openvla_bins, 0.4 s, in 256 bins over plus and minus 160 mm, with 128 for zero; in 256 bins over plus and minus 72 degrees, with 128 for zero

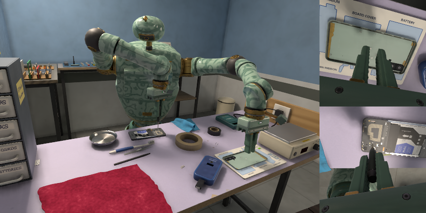R -5 31 873, -6 94 33, -76 17 -62, 11. L 326 154 698, -2 97 23, -88 9 -46, 12. Base. Camera 419, 5 -94 -34

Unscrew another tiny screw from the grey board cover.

128 127 128 128 124 127 0 128 128 128 128 128 128 28 128 128 128
